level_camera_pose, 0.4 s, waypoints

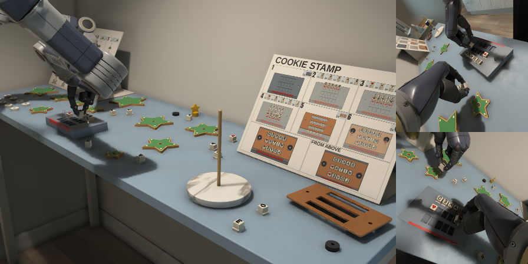R -379 402 1308, -13 99 2, 71 7 70, 3, tips 15 33 124, 16 59 125, 7 45 63, -10 43 56, -22 41 51. L -378 385 1486, 0 100 0, -46 0 89, 3, tips 17 -33 124, 17 -58 125, 6 -45 62, -10 -43 55, -22 -41 50. Base. Camera 473, 0 34 94, 100 0 0
R405600577487599502571507570003t500500500i500500500m500500500r500500500l500500500 L405596622500600500454500589003t500500500i500500500m500500500r500500500l500500500 B500500500

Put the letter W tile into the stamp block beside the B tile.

R406603577488599503574507567000t503515495i502484494 L405596622500600500454500589000t501485495i502516494r500501500l501501501
